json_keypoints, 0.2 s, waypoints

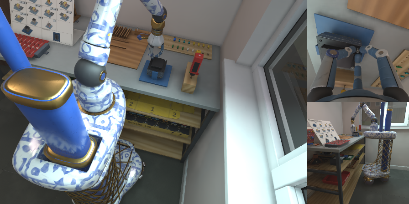R 490 -162 950, 0 0 -100, 97 -26 0, 12, tips 0 -14 146, 12 7 145, -12 7 145. Base. Camera -395 -291 1628, 62 6 -78, 22 -97 10
{"arm": {"points": [490.2, -162.0, 1069.7, 474.7, -157.4, 949.7, 505.8, -165.7, 949.6], "thumb": [0.0, -14.4, 145.5], "index": [12.1, 6.7, 145.4], "middle": [-12.3, 7.1, 145.1]}, "base": [0.0, 0.0, 0.000]}

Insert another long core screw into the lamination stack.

{"arm": {"points": [489.0, -160.6, 1069.3, 474.5, -156.2, 949.4, 503.7, -164.0, 949.3], "thumb": [0.0, -14.2, 145.4], "index": [11.5, 6.3, 145.2], "middle": [-11.8, 6.8, 144.9]}, "base": [-0.1, 0.0, 0.000]}
